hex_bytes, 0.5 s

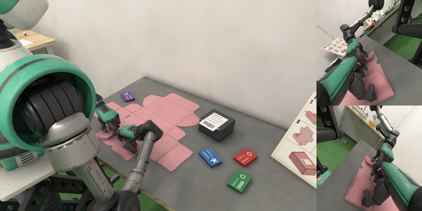R -139 718 745, -18 97 16, -70 -25 67, 29, tips 16 15 107, 16 76 108, 6 43 74, -10 40 66, -21 39 60. L -212 717 814, 19 96 -20, -70 27 66, 30, tips 16 -15 107, 16 -76 108, 6 -44 74, -10 -40 66, -22 -39 59. Base. Camera 1510, 0 56 83, 100 0 0

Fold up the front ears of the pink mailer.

7B178546C8BC7F980EA5980180E8047FE8117FC8008008008008008008008008007B287A46D7487F77F8A717FA7ED80C7FF7F37FC800800800800800800800800800800800800
